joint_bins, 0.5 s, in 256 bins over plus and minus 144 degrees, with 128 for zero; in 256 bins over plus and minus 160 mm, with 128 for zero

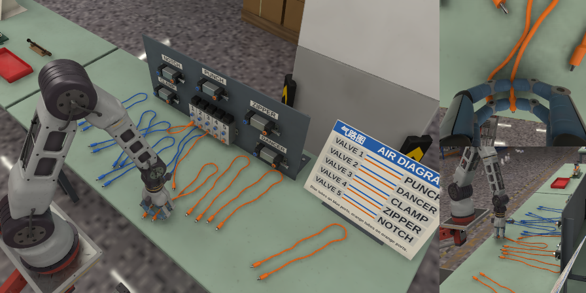R joints 20 28 137 -8 19 63, 612 -132 11, -8 -2 -100, 25 -97 0, 1, tips 18 -9 129, 18 8 129, -18 11 131, -18 -12 131. Torso joints 402. Base. Camera 278 -740 1089, 50 45 -74, 65 -76 -2

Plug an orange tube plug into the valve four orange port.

128 125 128 129 131 127 0 128 129 128 128 127 128 128 127 128 128 129 127 128 128 128 128
